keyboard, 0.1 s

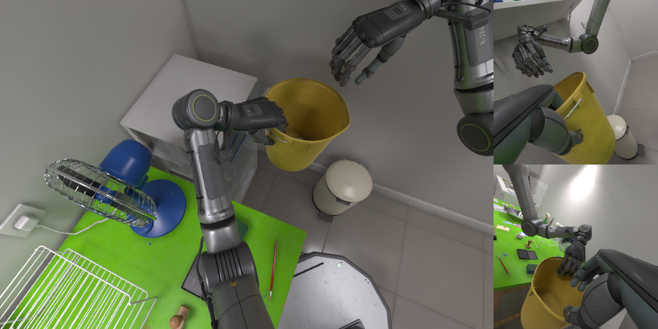R 237 411 414, -27 95 -16, -91 -31 -28, 36, tips 18 29 148, 25 82 149, 5 83 149, -15 83 145, -33 86 130. L 54 527 316, 28 96 6, -89 28 -36, 0, tips 16 -47 147, 19 -63 149, 5 -61 149, -15 -59 144, -33 -72 129. Camera 1542, -4 91 42, 100 4 0

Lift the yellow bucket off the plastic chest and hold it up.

R> d5 f9 s5 e1 j2 x1 thumb 0 1 0 index 0 -1 0 middle 0 -1 0 ring 0 -1 0
